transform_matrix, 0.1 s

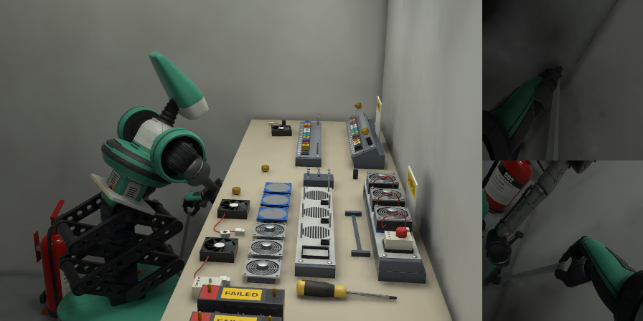R 392 294 417, -2 40 -92, -65 69 31, 4, tips 15 33 124, 16 60 125, 7 45 63, -10 43 56, -22 42 51. L 358 366 108, 77 56 -32, 31 11 94, 29, tips 55 -104 74, 27 -143 97, 4 -153 102, -17 -145 98, -40 -123 85. Base. Camera -594 -2094 1509, 44 84 -31, 88 -47 -1
right matrix: -0.759 -0.651 -0.017 0.392 -0.602 0.692 0.398 0.294 -0.248 0.312 -0.917 0.417; gripper: 0.004; thumb: 0.015 0.033 0.124; index: 0.016 0.060 0.125; middle: 0.007 0.045 0.063; ring: -0.010 0.043 0.056; little: -0.022 0.042 0.051
left matrix: -0.563 0.310 0.766 0.358 0.822 0.114 0.558 0.366 0.086 0.944 -0.319 0.108; gripper: 0.029; thumb: 0.055 -0.104 0.074; index: 0.027 -0.143 0.097; middle: 0.004 -0.153 0.102; ring: -0.017 -0.145 0.098; little: -0.040 -0.123 0.085
base: 0.000 0.000 0.000

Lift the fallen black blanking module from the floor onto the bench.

right matrix: -0.759 -0.651 -0.016 0.393 -0.602 0.691 0.400 0.293 -0.249 0.313 -0.917 0.416; gripper: 0.000; thumb: 0.019 0.057 0.115; index: 0.020 0.034 0.113; ring: -0.011 0.042 0.056; little: -0.022 0.042 0.050
left matrix: -0.564 0.311 0.765 0.358 0.821 0.115 0.559 0.366 0.086 0.943 -0.320 0.106; thumb: 0.056 -0.104 0.074; index: 0.027 -0.144 0.097
